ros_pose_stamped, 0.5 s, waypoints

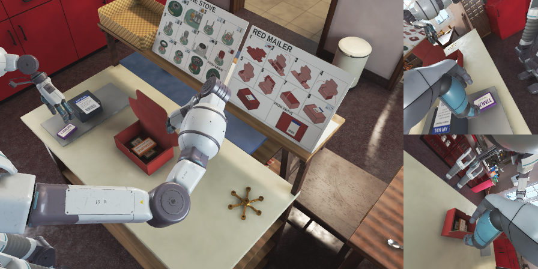R 705 -169 237, 14 40 -91, -93 37 2, 21, tips 21 29 153, 22 87 155, 9 55 93. L 460 348 126, 0 -2 -100, -18 98 -2, 67, tips 21 -14 153, 30 -101 155, 6 -101 154. Base. Camera 85 -883 1302, 47 45 -76, 69 -73 0
right_pose: {position: {x: 0.7046, y: -0.1685, z: 0.2374}, orientation: {x: -0.544, y: 0.811, z: 0.129, w: 0.173}}
right_gripper: {position: 0.0212}
right_thumb: {thumb_x: 0.0210, thumb_y: 0.0292, thumb_z: 0.1531}
right_index: {index_x: 0.0223, index_y: 0.0870, index_z: 0.1547}
right_middle: {middle_x: 0.0087, middle_y: 0.0546, middle_z: 0.0929}
left_pose: {position: {x: 0.4604, y: 0.3478, z: 0.1263}, orientation: {x: -0.092, y: 0.996, z: -0.011, w: 0.001}}
left_gripper: {position: 0.0667}
left_thumb: {thumb_x: 0.0211, thumb_y: -0.0141, thumb_z: 0.1532}
left_index: {index_x: 0.0301, index_y: -0.1012, index_z: 0.1550}
left_middle: {middle_x: 0.0058, middle_y: -0.1013, middle_z: 0.1544}
base: {forward: 0.0000, left: 0.0000, turn_left: 0.000}

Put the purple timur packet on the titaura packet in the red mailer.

right_pose: {position: {x: 0.7038, y: -0.1680, z: 0.2385}, orientation: {x: -0.544, y: 0.811, z: 0.129, w: 0.173}}
right_thumb: {thumb_x: 0.0210, thumb_y: 0.0290, thumb_z: 0.1531}
right_index: {index_x: 0.0220, index_y: 0.0869, index_z: 0.1546}
right_middle: {middle_x: 0.0086, middle_y: 0.0547, middle_z: 0.0931}
left_pose: {position: {x: 0.4538, y: 0.3468, z: 0.0337}, orientation: {x: -0.092, y: 0.996, z: -0.005, w: 0.002}}
left_gripper: {position: 0.0664}
left_thumb: {thumb_x: 0.0211, thumb_y: -0.0143, thumb_z: 0.1532}
left_index: {index_x: 0.0301, index_y: -0.1002, index_z: 0.1550}
left_middle: {middle_x: 0.0058, middle_y: -0.1003, middle_z: 0.1544}
base: {forward: -0.0001, left: 0.0000, turn_left: 0.000}
